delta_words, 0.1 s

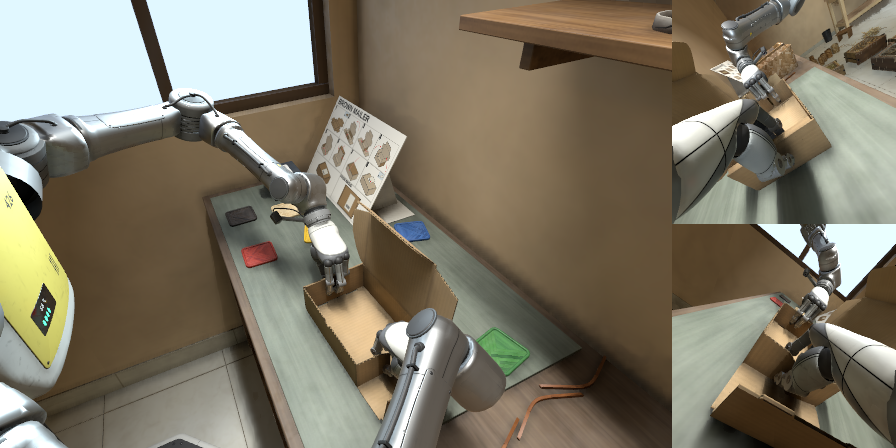R 58 652 449, -15 96 23, -45 -27 85, 0, tips 18 48 133, 28 60 136, 7 48 67, -11 47 59. L -50 636 652, 5 98 -17, -47 18 87, 3, tips 17 -39 132, 26 -59 134, 7 -59 134, -11 -47 60. Base. Camera 690, -3 58 82, 100 6 0

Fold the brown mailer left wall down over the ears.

R down 6 near 2 tipnear 1 tipleft 1t503517493i493478490m500500500r500499501 L down 1 near 2 tipnear 1 tipleft 1 close 3t503472488i497514494m499511493r500500501 B500500500
